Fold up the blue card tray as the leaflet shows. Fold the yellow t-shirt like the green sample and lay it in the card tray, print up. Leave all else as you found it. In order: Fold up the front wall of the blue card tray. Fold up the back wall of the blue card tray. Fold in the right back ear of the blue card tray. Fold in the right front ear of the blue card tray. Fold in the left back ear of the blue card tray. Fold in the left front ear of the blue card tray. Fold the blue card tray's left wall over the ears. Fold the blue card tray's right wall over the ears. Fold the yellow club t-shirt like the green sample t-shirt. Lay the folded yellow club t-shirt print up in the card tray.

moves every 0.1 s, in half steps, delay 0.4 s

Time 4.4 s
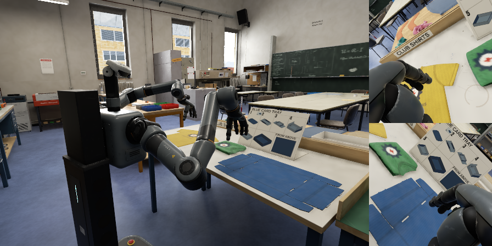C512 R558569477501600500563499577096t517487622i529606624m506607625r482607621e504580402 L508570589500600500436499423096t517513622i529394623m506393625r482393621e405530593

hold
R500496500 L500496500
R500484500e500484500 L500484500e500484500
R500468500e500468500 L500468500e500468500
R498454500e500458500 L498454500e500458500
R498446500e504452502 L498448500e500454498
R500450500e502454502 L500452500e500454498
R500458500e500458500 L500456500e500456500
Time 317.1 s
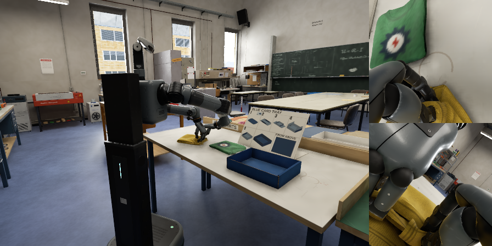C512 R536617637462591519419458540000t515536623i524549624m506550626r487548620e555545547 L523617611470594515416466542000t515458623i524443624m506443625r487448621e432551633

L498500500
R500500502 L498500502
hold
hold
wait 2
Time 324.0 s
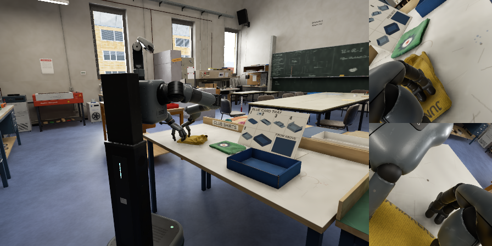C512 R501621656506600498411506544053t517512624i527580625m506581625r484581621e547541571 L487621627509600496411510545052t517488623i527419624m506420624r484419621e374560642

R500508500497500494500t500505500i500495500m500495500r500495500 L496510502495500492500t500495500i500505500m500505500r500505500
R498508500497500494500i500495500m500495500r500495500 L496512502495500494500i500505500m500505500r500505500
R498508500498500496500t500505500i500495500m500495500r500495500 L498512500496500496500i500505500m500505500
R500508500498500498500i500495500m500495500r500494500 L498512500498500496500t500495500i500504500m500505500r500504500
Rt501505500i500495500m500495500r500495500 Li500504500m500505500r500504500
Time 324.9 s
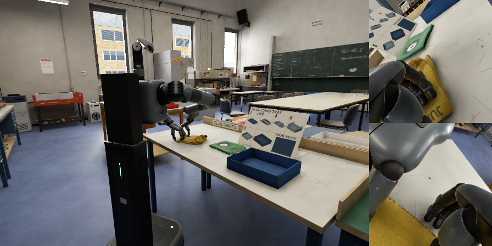C512 R501621656512599495411513545039t516515624i526572625m506571625r485570621e546540573 L486620628516598493412518544041t516484623i526427625m506427625r485428621e371560641

Ri499495500m500495500r501494500 Lt501493500i500505500m500506500r500504500
Rt501502500i499494500m500495500r501494500 Li499505500m500506500r500504500
Ri499494500m500495500r501494500 Lt501493500i499506500m500506500r500504500
Ri499494500m500495500r501494500 Lt500493500i499506500m500506500r500504500
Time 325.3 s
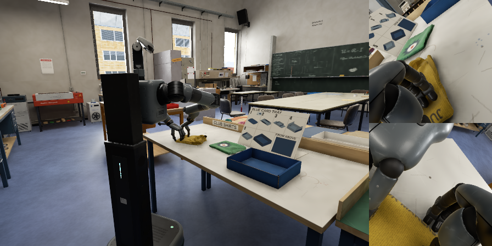C512 R501621656512599494411513545032t516517624i525566625m506566625r486564621e546540573 L486620628516598493412518544036t516484624i526431625m506432625r486433621e371560641

Ri499493500m500494500r501494499 Lt500493500i499507500m500507500r500504500
Ri499493500m500494500r501494499 Lt500493500i499508499m500502499r500504500
Ri499492499m500494500 Lt501492500i499509499r500504500
Ri499493498m500494499 Lt501492500i500505499r500505500
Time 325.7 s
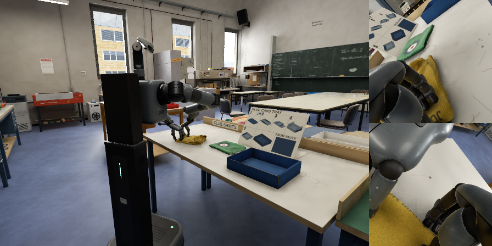C512 R501621656512599494412513545024t516518624i525559625m506559625r487556621e546540573 L487620627517598493412518544026t516480624i525437625m506438625r486438621e371560641

Rt501514498i499494498m500497498 Lt502489497i499508497m500505498r501507500
Rt502530493i499487495m500494497 Lt503473491i499518493m500510497r501507500
Rt504543485i498481490m500491495 Lt505463484i498525489m500514495
Rt505543482i498479488m500490494 Lt505465483i498525488m500512495
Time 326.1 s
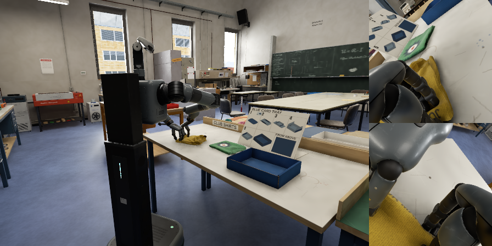C512 R501621656512599494411513545019t517518624i524553626m506553625r487549621e546540573 L487620627518598493412519544019t516476624i525441626m506440625r486442621e371560641

Rm500489494
Rt505541482m500488494 Lt505467483i498524488m500511495r500504499
Lt505467483i498525488m500512495
Rm500487494 Lt505466483
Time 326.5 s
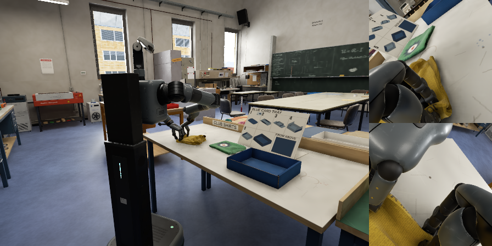C512 R501621656512599494412513545005t517526623i523546623m506549624r487548621e546539573 L487620627518598492412519544003t517465622i524445625m506445624r487448622e371560641

Rt505541481m500487493 Li498526488m500513494
R500504502 L496510502i498526488
R500492500 L496498502i498527488m500513494
R500480500 L498486502t506465482i498527487m500514494
R502474502 L500478502500500504500t506464482
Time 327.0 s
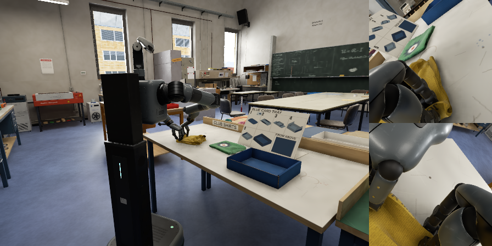C512 R501621656512599494412513545003t517528623i524548624m506549625r487548621e546539573 L487620627518598492412519544002t516464622i524446625m506445624r487449622e371560641

R502468502502500502500 L500470502i498527487m500514493
R500464502502500504500 L500464502502500504500
R500458502 L498458500502500504500t506463481i498527486
R500452502500498502500e508474497 L498452500502500504500t507461481m500515493
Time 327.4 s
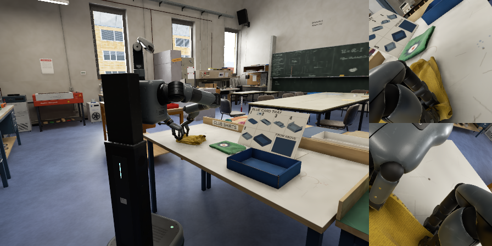C512 R501619656512599494411513544003t517529623i524548624m506549625r487548621e547539572 L487619628517598492412519544001t516464622i524447626m506446625r487450622e370560641

R498446502500498502500e508470497 L498446502500500504500
R498440502500500502500e508474495 L498440502500500504500
R498444502500500502500e507478493 L498444502502500504500t509462480m500515492
R500468502500500502500e504486498 L498468502
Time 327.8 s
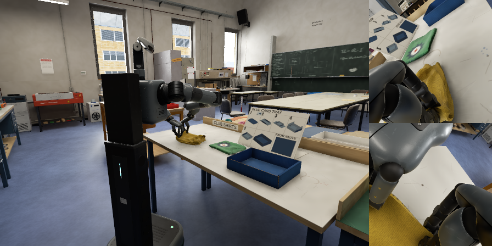C512 R501612656510599495411511545003t517529623i524548624m506549625r487548621e548536571 L487611628514599493412516544000t515465623i524449625m506447625r487451622e371556643

R500490500 L500490500
hold
hold
hold
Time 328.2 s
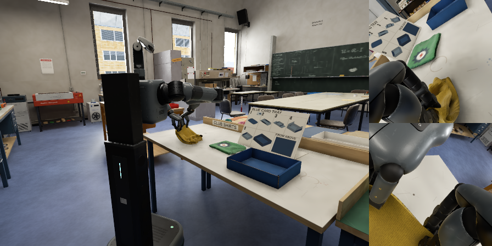C512 R501599657508600496411509544003t517529623i524548624m506549625r487548621e550530570 L486599629511599495411513544000t513464623i524450625m506447626r487451621e371551646

hold
L500500498
hold
hold
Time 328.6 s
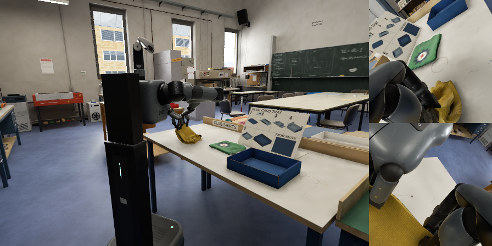C512 R501598657508600496411509545003t517529623i524548624m506549625r487548621e550529570 L486598629511599495411512545000t513464623i524450625m506447626r487451621e371550646

hold
L500500498
hold
hold
hold
hold
hold
hold
hold
hold
hold
L500500500
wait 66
R498470502 L498472500500500502500
R494442505502500502500 L496442502
R494428505 L494428505502500504500
R494430503500500502500 L492430505e502456516
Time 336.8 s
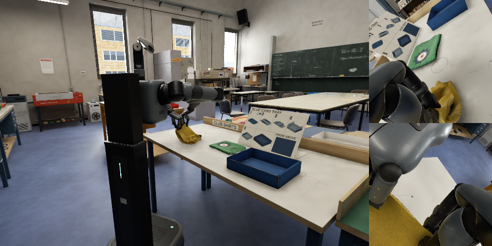C512 R501598657508600496411509545003t517529623i524548624m506549625r487548621e550529570 L486598628511599495411512545000t513464623i524450625m506447626r487451621e371550646

R492428505500498502500 L492428505502500504500e499456514
R491432507500498504500 L491430507500500504500
R491432509 L488432505500500504500
R491436507500500502500e497472506 L488434505502500504500e498484504
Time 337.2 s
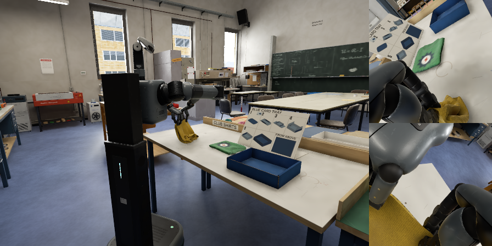C512 R500587657507600497411507545003t517529623i524548624m506549625r487548621e551526569 L485587629509600496411510545000t513464623i524450625m506447626r487451621e371546648

R487436507e497470506 L489436507503500506500e499468508
R487440507500500502500e495476507 L487440507e499458508
R487442509500500504500e493478509 L487442509500500504500
R485446510e493484509 L487446507500500504500
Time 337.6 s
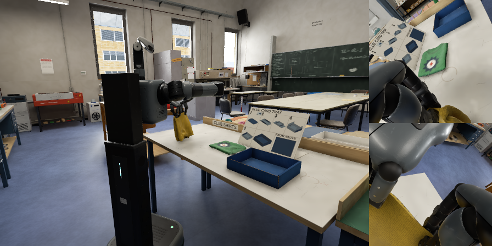C512 R497572659505600498410505544003t517529623i524548624m506549625r487548621e551521570 L483572631507600497411507545000t513464623i524450625m506447626r487451621e370538650

R485452510502500502500e493484509 L485452510501500506500
R487460507 L485458510502500504500
R488472505500500502500 L489468507502500504500
R491478507500500504500 L492476505
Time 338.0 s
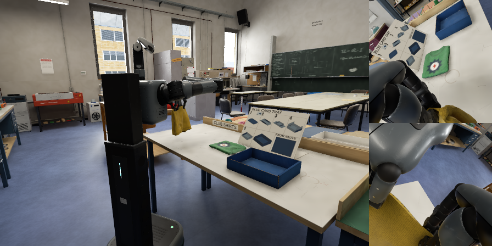C512 R494559661502600499410503545003t517529623i524548624m506549625r487548621e550515571 L480559632504600498411504545000t513464623i524450625m506447626r487451621e370531652

R496488504 L494488503500500502500
hold
hold
hold
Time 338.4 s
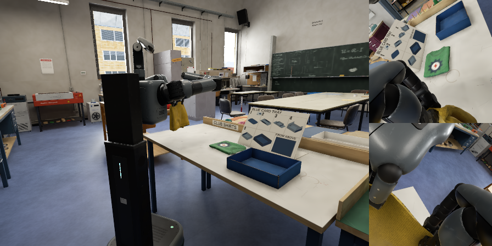C512 R491551662501600500411501545003t517529623i524548624m506549625r487548621e548512573 L477551634501600500411501545000t513464623i524450625m506447626r487451621e370526652

hold
hold
R500500500
hold
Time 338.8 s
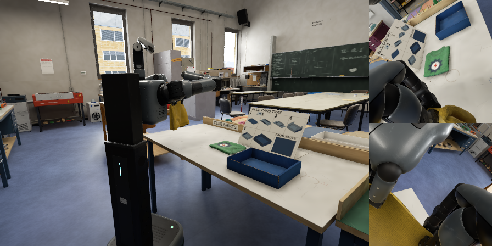C512 R491550663500600500411500545003t517529623i524548624m506549625r487548621e548512574 L477550635500600500411500545000t513464623i524450625m506447626r487451621e370525652

hold
hold
hold
hold
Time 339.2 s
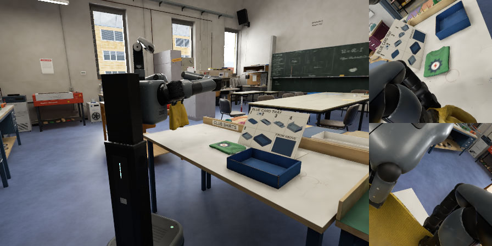C512 R491550663500600500411500545003t517529623i524548624m506549625r487548621e548512574 L477550635500600500411500545000t513464623i524450625m506447626r487451621e370525652

hold
hold
hold
hold
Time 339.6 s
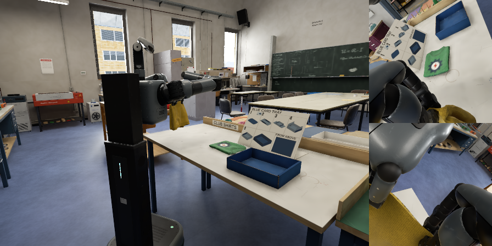C512 R491550663500600500411500545003t517529623i524548624m506549625r487548621e548512574 L477550635500600500411500545000t513464623i524450625m506447626r487451621e370525652

B500500501
B499500505
B498500512
B497500521
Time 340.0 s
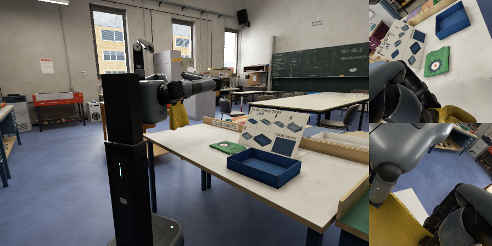C512 R491550663500600500411500545003t517529623i524548624m506549625r487548621e548512574 L477550635500600500411500545000t513464623i524450625m506447626r487451621e370525652

R496498500 B496500529
B495500537
R496500500 B494500544
L498500500 B493500550
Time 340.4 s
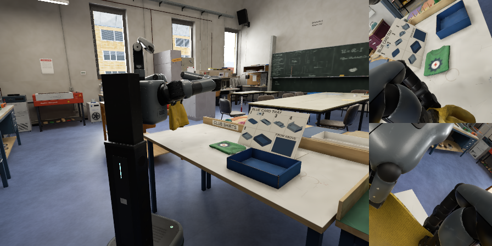C512 R489550664500600500410500543003t517529623i524548624m506549625r487548621e547512575 L475550635500600500410500543000t513464623i524450625m506447626r487451621e368525651

Lt509462480 B492500556
B491499562
B490499568
R496498498 L496498498500498500500 B489499572
